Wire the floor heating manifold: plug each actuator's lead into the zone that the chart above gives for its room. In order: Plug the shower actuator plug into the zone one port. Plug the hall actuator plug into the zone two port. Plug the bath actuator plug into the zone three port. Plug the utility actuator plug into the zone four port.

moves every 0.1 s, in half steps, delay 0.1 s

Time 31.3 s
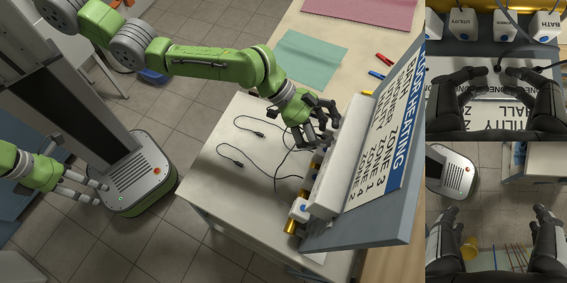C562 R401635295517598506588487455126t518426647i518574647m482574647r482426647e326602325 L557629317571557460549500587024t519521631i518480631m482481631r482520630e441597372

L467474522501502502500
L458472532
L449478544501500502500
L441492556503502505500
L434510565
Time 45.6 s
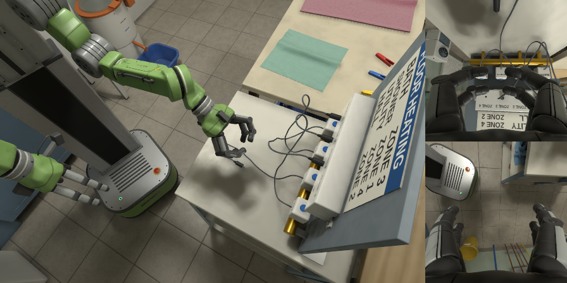C562 R401635295517598506588487455126t518426647i518574647m482574647r482426647e326602325 L507650321564563457556500583025t519521630i518480631m482481630r482519630e400616387

L493556504500502500500
L495544503
L496524501
hold
hold
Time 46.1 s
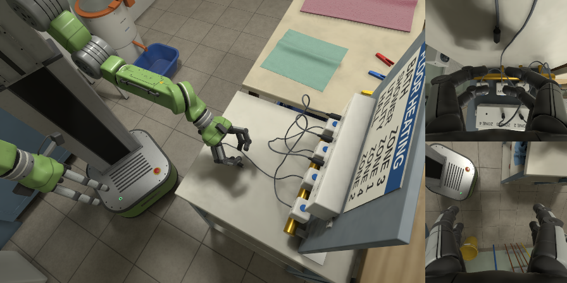C562 R401635295517598506588487455126t518426647i518574647m482574647r482426647e326602325 L505665322563564456557500582025t519521630i518480631m482481630r482519630e399618388

hold
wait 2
L500498500
L502498501
hold
hold
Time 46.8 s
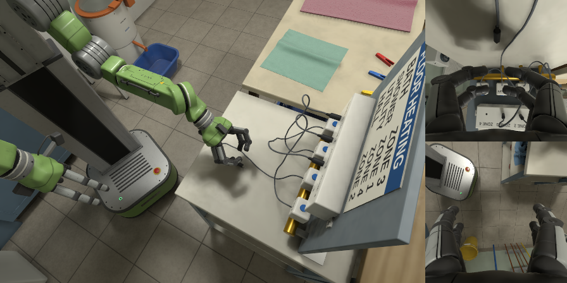C562 R401635295517598506588487455126t518426647i518574647m482574647r482426647e326602325 L506665322563564456557500582025t519521630i518480631m482481630r482519630e399617388

hold
L493516502499500498500
L491536504497500497500
L493550504497498495500
L493554504496498493500
L493548502
